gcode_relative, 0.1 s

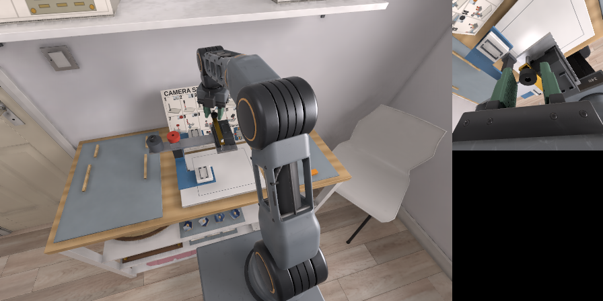R 553 47 297, -1 1 -100, -48 -88 0, 37. Base. Head -15 50. Camera 14 147 737, 62 -17 -77, -26 -97 0

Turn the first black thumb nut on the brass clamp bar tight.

G91 G1 X0.0 Y0.0 Z0.0 A0.3 B-0.1 C11.9 S36.8
